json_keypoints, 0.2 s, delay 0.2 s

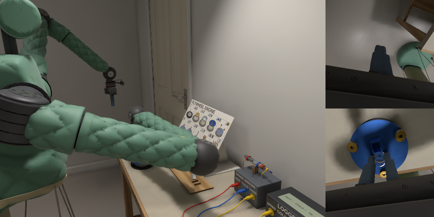R 521 175 59, 0 0 -100, -4 -100 0, 20. L 512 693 213, 1 0 -100, 0 -100 0, 0. Base. Camera 178 -965 615, 37 89 -26, 92 -40 -5
{"right": {"points": [520.3, 174.9, 179.0, 521.7, 194.3, 58.9, 520.0, 154.8, 59.0]}, "left": {"points": [511.0, 693.9, 332.5, 511.7, 683.5, 212.5, 511.7, 703.5, 212.5]}, "base": [0.0, 0.0, 0.000]}

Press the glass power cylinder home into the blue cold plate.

{"right": {"points": [520.2, 175.0, 169.7, 521.2, 184.6, 49.7, 520.3, 164.7, 49.7]}, "left": {"points": [510.7, 693.9, 332.6, 511.4, 683.5, 212.7, 511.4, 703.5, 212.6]}, "base": [0.1, -0.1, 0.000]}
